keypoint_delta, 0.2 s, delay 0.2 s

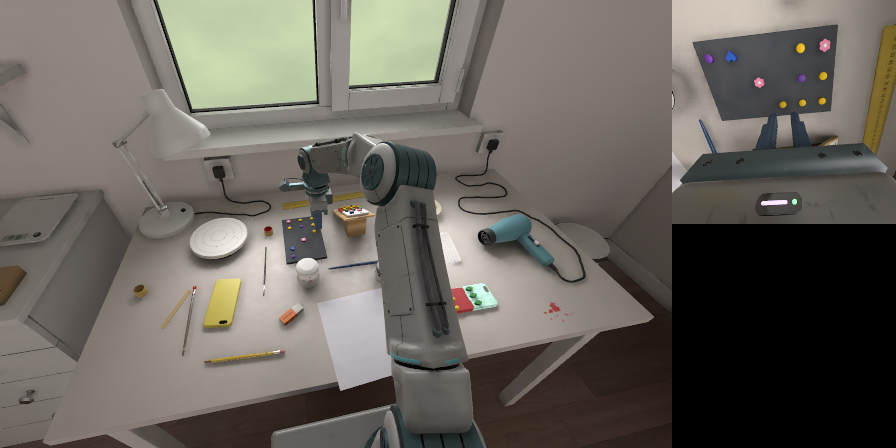R -56 623 691, 0 100 0, -19 0 98, 19. Base. Head -11 42. Camera 1421, 0 67 74, 100 0 0

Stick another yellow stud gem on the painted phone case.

R499503500501499499501499499 B500500500
